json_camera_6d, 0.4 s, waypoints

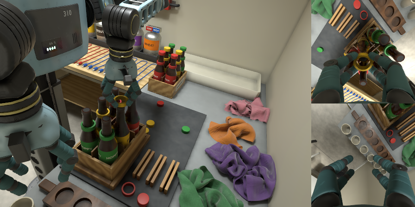R -188 113 317, -11 80 59, 90 -17 40, 43, tips 19 -29 131, 19 30 131, -19 30 131, -19 -29 131. L -103 -13 571, -11 79 60, -94 11 -32, 22, tips 19 19 130, 19 -19 130, -19 -20 131, -19 21 131. Base. Camera 608, 11 -80 -59
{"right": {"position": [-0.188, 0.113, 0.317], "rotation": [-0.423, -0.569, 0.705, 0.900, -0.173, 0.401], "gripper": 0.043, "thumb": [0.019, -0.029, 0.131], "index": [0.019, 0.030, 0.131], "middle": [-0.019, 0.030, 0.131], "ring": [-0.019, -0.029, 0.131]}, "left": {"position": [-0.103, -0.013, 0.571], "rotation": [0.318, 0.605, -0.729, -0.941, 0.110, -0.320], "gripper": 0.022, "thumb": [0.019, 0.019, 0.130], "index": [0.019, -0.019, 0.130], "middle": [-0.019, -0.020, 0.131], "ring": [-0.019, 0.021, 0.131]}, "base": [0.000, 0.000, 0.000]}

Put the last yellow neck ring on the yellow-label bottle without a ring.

{"right": {"position": [-0.188, 0.114, 0.317], "rotation": [-0.423, -0.573, 0.702, 0.900, -0.176, 0.399], "gripper": 0.043, "thumb": [0.019, -0.029, 0.131], "index": [0.019, 0.030, 0.131], "middle": [-0.019, 0.029, 0.131], "ring": [-0.019, -0.030, 0.131]}, "left": {"position": [-0.109, 0.023, 0.597], "rotation": [0.317, 0.616, -0.721, -0.942, 0.112, -0.318], "gripper": 0.008, "thumb": [0.018, 0.012, 0.128], "index": [0.019, -0.005, 0.125], "middle": [-0.019, -0.004, 0.126], "ring": [-0.019, 0.004, 0.125]}, "base": [0.000, 0.000, 0.000]}
